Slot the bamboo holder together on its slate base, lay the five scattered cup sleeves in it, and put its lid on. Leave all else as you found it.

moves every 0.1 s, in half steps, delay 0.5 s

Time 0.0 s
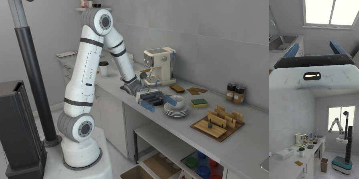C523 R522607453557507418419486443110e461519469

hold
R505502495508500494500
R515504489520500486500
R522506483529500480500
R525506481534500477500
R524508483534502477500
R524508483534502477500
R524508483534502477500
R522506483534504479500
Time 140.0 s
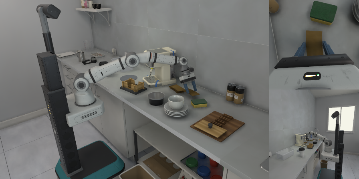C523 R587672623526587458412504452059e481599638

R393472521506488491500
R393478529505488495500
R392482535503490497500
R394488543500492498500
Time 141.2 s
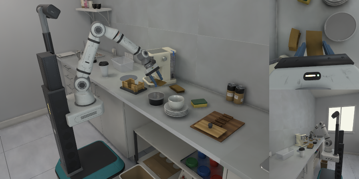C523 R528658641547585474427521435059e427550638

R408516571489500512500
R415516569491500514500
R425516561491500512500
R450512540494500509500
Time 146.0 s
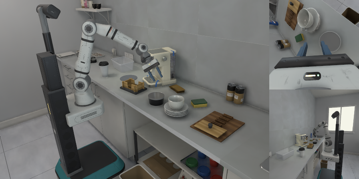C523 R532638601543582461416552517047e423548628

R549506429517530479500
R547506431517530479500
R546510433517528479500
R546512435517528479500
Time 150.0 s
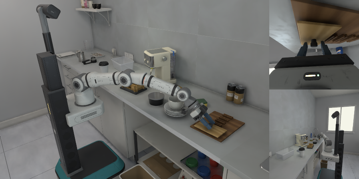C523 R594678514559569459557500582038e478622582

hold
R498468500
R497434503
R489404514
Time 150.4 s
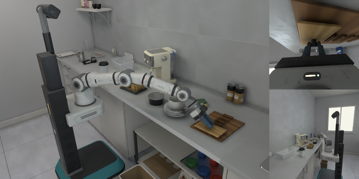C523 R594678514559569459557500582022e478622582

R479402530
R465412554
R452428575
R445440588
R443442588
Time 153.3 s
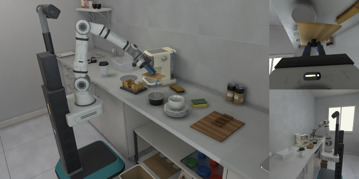C523 R519634630561569461554500584022e407544632

R436532592
R434546583502498502500
R436564574502498502500
R438576564
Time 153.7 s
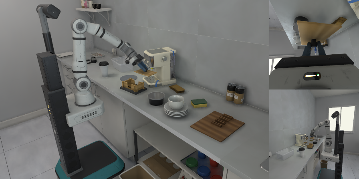C523 R507635647562568461553500585022e401543634

R446582549500498500500
R457576537
R473550520
hold
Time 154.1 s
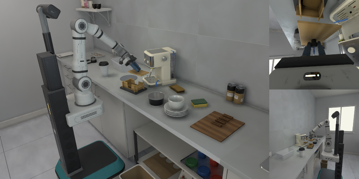C523 R492645665563568462552500586022e402544638

hold
hold
R504508499
R507518497500500502500
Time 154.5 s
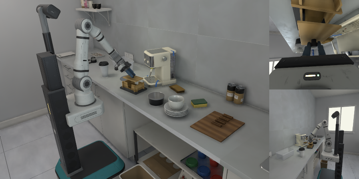C523 R484658671563568463551500586022e408546647

R505524497
R502520498
R500516500
R500512500
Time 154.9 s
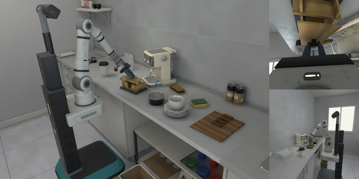C523 R484658671563568463551500586022e408546648

R498508500
hold
hold
hold
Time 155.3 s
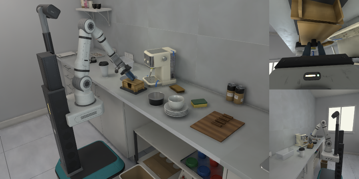C523 R485663671562569463551501586022e411547651

R500502500502500500521
hold
hold
hold
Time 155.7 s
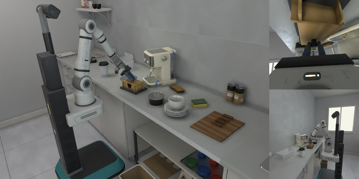C523 R485664671562569463551501586022e412547651

hold
hold
hold
hold
R500460500
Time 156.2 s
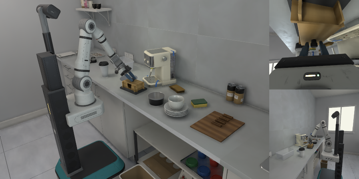C523 R485664671562569463551500586043e412547651

R500422500502498500500
R498408502513496505500
R497422503524492510500
R499438506532490513500
R496448507535490516500
R496452509535490516500
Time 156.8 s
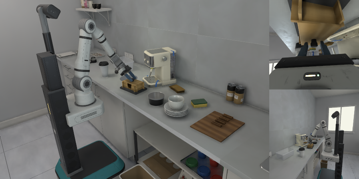C523 R485656671562569464550500586043e407545646

R496452509536490514500
R496452507536490514500
R498454510534490514500
R498456510532490513500
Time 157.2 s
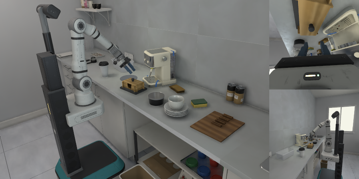C523 R485644672558579479547488588043e394543630

R496458509530490511500
R497472505521494507500
hold
hold
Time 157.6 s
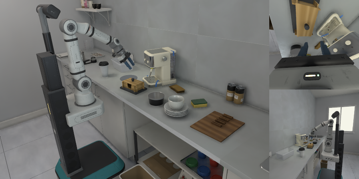C523 R484633674549587507543469585043e384543624

hold
hold
hold
hold
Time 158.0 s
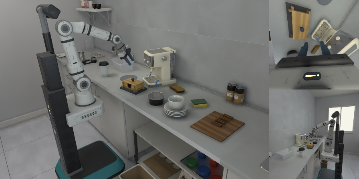C523 R484627675544587522541459581043e379544623

hold
hold
hold
hold
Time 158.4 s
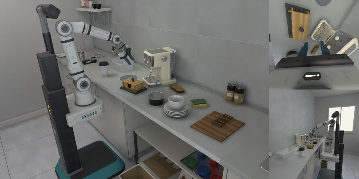C523 R484628675544587522541459581043e379544623

hold
hold
hold
hold
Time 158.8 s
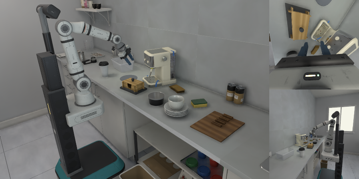C523 R484628675544587522541459581043e379544623

hold
hold
hold
hold
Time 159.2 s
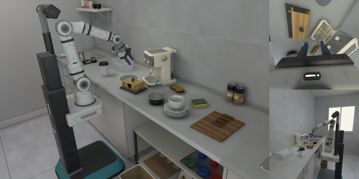C523 R484628675544587522541459581043e379544623

done
